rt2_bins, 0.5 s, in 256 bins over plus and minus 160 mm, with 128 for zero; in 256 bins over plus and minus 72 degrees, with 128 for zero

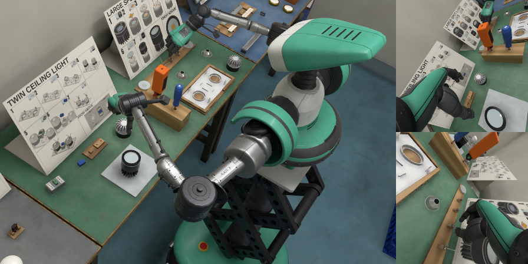R 624 -202 62, 31 7 -95, -3 100 7, 7, tips 15 32 124, 15 63 125, 6 44 74, -10 40 66, -21 39 60. L 447 322 222, 1 0 -100, -81 58 -1, 83, tips 15 2 125, 24 -95 125, 7 -96 125, -10 -41 66, -21 -39 59. Base. Camera -141 1099 1384, 25 -59 -77, -80 -57 18

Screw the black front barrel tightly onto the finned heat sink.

0 107 126 169 128 128 128 237 128 128 128 128 128 128 128 128 128 128 128 128 128 128 128 128 128 128 128 128 128 35 128 128 128 128 128 128 128 128 128 128 128 128 128 128 128 128 128 128
